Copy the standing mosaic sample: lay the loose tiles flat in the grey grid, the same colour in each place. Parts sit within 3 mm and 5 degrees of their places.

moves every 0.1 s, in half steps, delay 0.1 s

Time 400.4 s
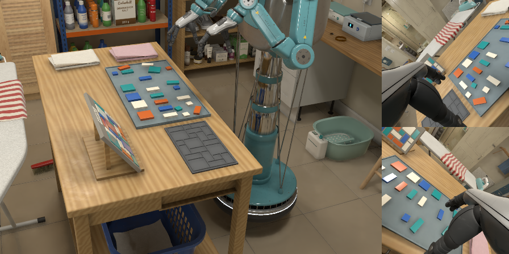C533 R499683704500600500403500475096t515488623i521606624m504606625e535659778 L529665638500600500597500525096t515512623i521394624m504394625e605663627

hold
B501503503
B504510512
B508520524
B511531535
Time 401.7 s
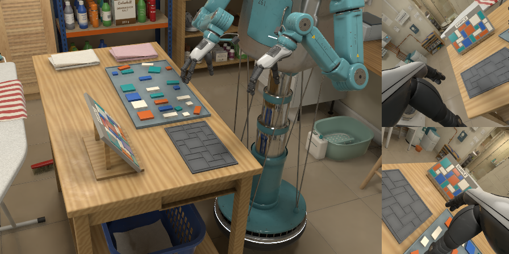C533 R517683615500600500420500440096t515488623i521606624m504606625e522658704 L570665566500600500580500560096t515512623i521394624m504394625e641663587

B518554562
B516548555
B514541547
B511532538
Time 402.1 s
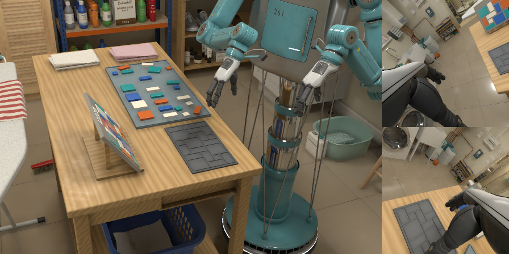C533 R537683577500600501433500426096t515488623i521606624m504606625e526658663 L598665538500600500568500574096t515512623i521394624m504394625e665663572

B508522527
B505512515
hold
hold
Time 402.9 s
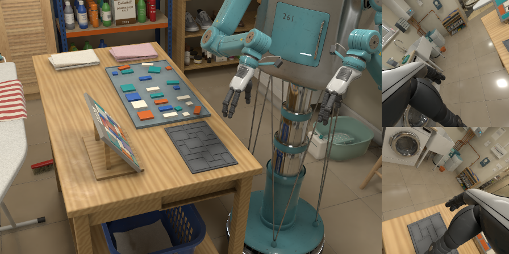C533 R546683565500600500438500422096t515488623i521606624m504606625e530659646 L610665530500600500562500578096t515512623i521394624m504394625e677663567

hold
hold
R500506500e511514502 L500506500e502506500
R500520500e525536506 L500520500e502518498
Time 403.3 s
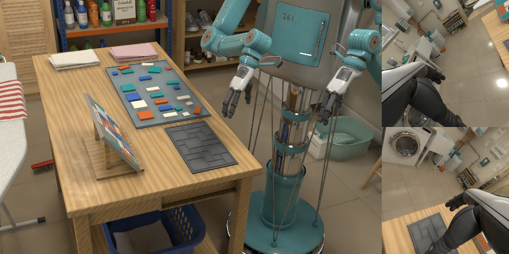C533 R546683565500600500438500422096t515488623i521606624m504606625e530659646 L610665530500600500562500578096t515512623i521394624m504394625e677663567

R500536500e536556506 L500536500e504532497
R502548500e538564507 L500548500e506540499
R500556500e534564508 L500556498e511542502
R500550500e527558505 L500552498e508540497
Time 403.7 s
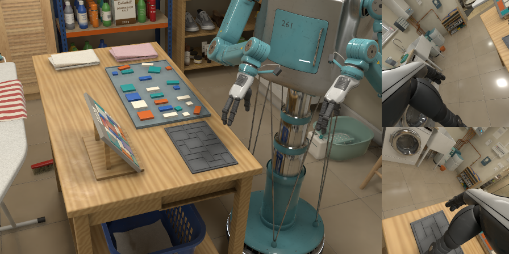C533 R546692565500600500438500422096t515488623i521606624m504606625e536669647 L610673530500600500562500578096t515512623i521394624m504394625e678669567

R500544500e525556502 L498548498502500500500e503540495
R500540500e522552500 L498544498e499542494
R500544500e523552502 L500550498502500498500e500544498
R500540500e522552500 L500548500502500498500e497544496
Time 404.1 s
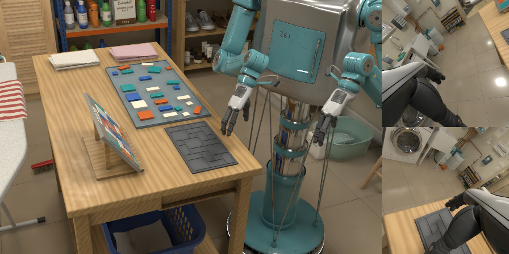C533 R546701565500600500438500422096t515488623i521606624m504606625e542681648 L610684529500600501562499578096t515512623i521394624m504394625e679678566

R500540500e528554499 L500548500e497544496
R500534500e530554497 L498540498502500500500e492544491
R502522500e531542494 L500526498e492532489
R500506500e526520497 Le495514493
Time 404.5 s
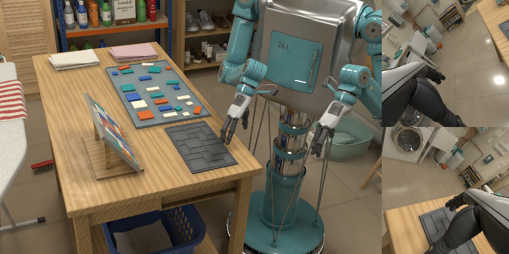C533 R546709565500600500438500422096t515488623i521606624m504606625e547692648 L609693529502600502562497578096t515512623i521394624m504394625e679687565

hold
hold
R500502500
hold
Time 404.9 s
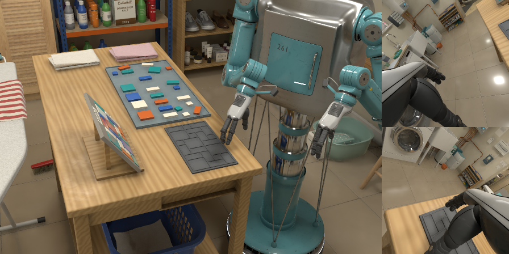C533 R546709565500600500438500422096t515488623i521606624m504606625e551695648 L610693529502600502562497578096t515512623i521394624m504394625e678689564

R498500500t500502501i500498501m500498500
R482494503500496500500t500507501i500493501m500492500e474496505
R461490509500492500500t500511501i500489501m500488500e443490510
R434490518500486500500t500507500i500494500m500495500e417484525
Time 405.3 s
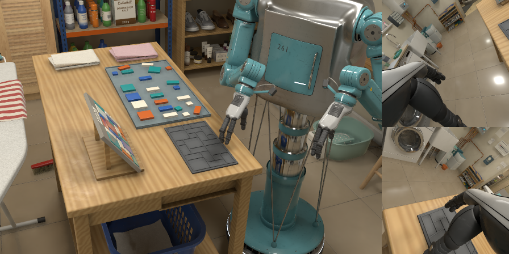C533 R544708565500600500439500420092t515493624i521600626m504601625e549694648 L610693529501600502562497578096t515512623i521394624m504394625e678689565

R411494524500480500500t500505500i500496500m500495500e414482542
R394498532500476500500t500507501i500496501e419480556
R387502539500474498500t500501500i500499500m500499500
R384504544500472498500m500499500
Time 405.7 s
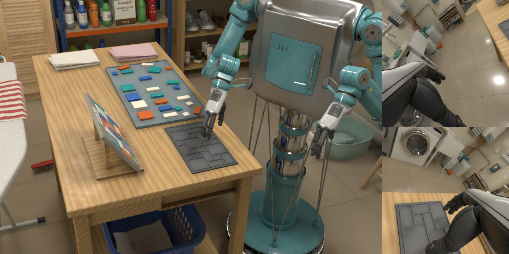C533 R525707571500600500452500412077t515502625i521593626m504594625e532691656 L610694529501600502562497578096t515512623i521394624m504394625e678689565

R383506548500470500500
R386510553500468500500
R391512559500468500500
R394512566500466500500
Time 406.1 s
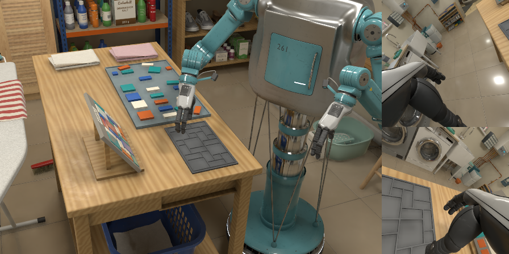C533 R500709581500600500473500404079t515500624i521594625m504594625e517683671 L610694529501600502562497578096t515512623i521394624m504394625e678689565

R399514571500464500500
R407518578500462500500
R414522585500462500500
R424524593500460500500e484468535
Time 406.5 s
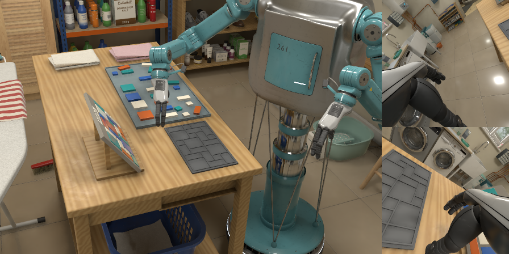C533 R479712597500600500499500400079t515500624i521594625m504594625e508672684 L610694529501600502562497578096t515512623i521394624m504394625e678689565

R432528598500458500500
R450530593500462500500
R464528582500468500500
R479528561500476500500
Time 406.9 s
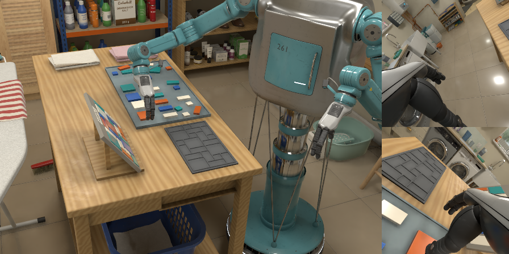C533 R466718617500600500527500404079t515500624i521594625m504594625e505667690 L609694529501600502562497578096t515512623i521394624m504394625e678689565

R487526541502484500500
R494516521502492500500
hold
hold
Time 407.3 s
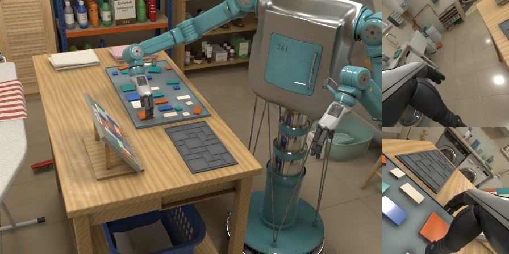C533 R464722624501600500536500407079t515500624i521594625m504594625e505666691 L610694529502600502562497578096t515512623i521394624m504394625e678689565

hold
R500502500
R500508500
R500512500
R500512500
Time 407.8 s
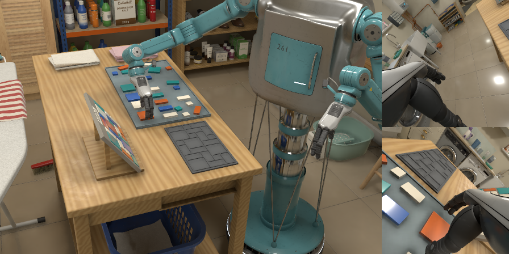C533 R464723624500600500536500407079t515500624i521594625m504594625e505666691 L610694529502600502562497578096t515512623i521394624m504394625e678689565

R502512502
R502512502
R500512500
R500512500
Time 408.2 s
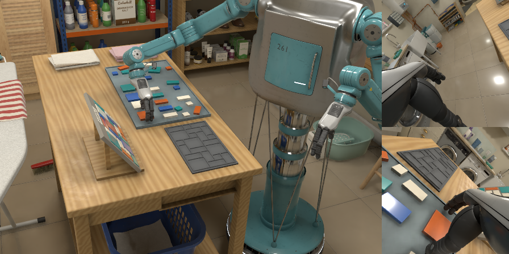C533 R464726625500600500536500407079t515500624i521594625m504594625e505667691 L610694529501600502562497578096t515512623i521394624m504394625e678689565

R502510500
R502508500
R500500500
hold
Rm500501500
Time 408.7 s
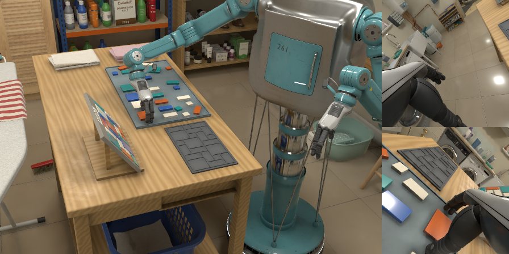C533 R464727624500600500536499407079t515500624i521594625m504593625e505667690 L610694529501600502562497578096t515512623i521394624m504394625e678689565

R500500502
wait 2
Rt500504500i500497500m500496500
Rt500506500i500495500m500495500
Rt500506500i500495500m500495500
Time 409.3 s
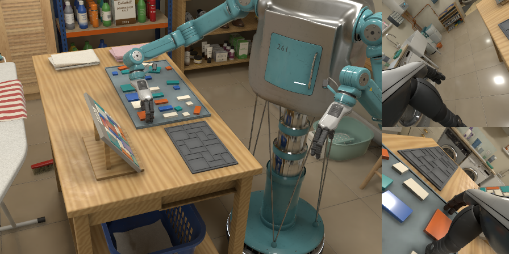C533 R464727625500600500536500407078t515501624i521593625m504593625e505667690 L610694529502600502562497578096t515512623i521394624m504394625e678689565

Rt500506500i500495500m500495500
Rt500505500i500495500m500495500
Rt500505500i500495500m500495500
Rt500505500i500495500m500495500
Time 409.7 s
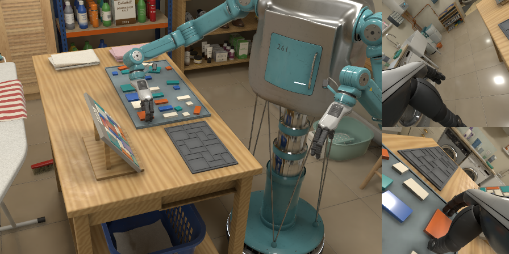C533 R464727625500600500536500407064t515508624i521587625m504587625e505667690 L610694529502600502562497578096t515512623i521394624m504394625e678689565

Rt500505500i500495500m500495500
Ri500495500m500495500
Rt500499500i500495500m500495500
Rt500502500i500499500m500501500
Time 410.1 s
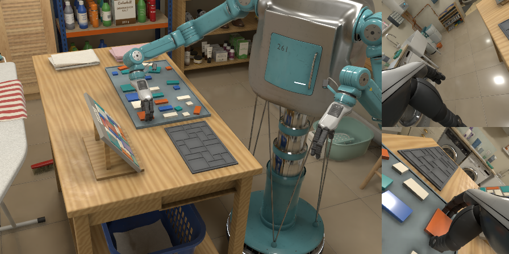C533 R464727625500600500536500407054t516512624i521581625m504581625e505667690 L610694529502600502562497578096t515512623i521394624m504394625e678689565

Rt500507500i500498500m500501500
Rt500512499i500496499m500499499
Ri500495499m500497499
R500496500t500511499i500493499m500495499
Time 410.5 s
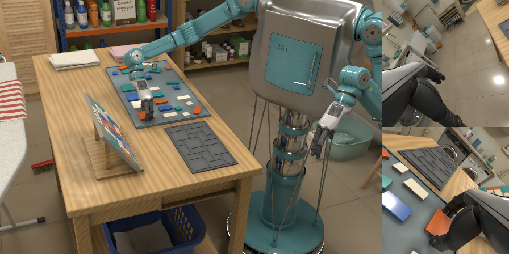C533 R464727625500600500536500407052t515514624i521581625m504581625e505667690 L610694529502600502562497578096t515512623i521394624m504394625e678689565

R500484500i500492500m500495500
R502470498
R512466488
R528470475
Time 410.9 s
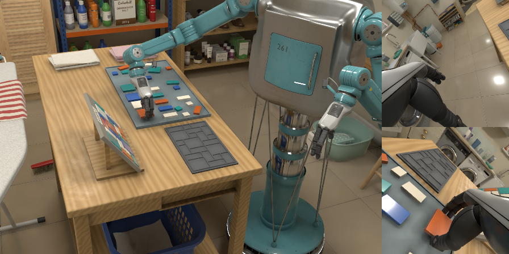C533 R464723624500600500536500407052t515514624i521580626m504581625e505666691 L610694529502600502562497578096t515512623i521394624m504394625e678689565

R549476456
R566480441500500500500
R578484429
R585490421
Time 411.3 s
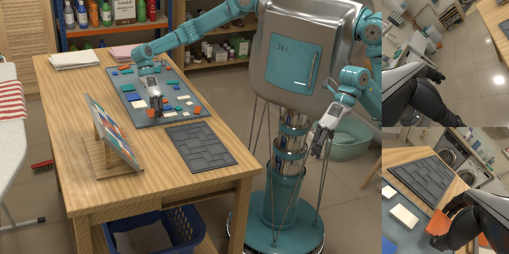C533 R476718614500600501536501407051t515514624i521580626m504580625e506667692 L610694529502600502562497578096t515512623i521394624m504394625e678689565

R589496419
R589500419
R589506419
R587510421
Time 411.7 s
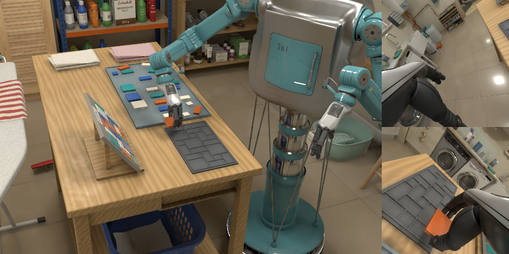C533 R497718595500600501536501407051t515514624i521580626m504580625e509674683 L610694529502600502562497578096t515512623i521394624m504394625e678689565

R576514429
R565518443t502511499
R546522461
R528522475
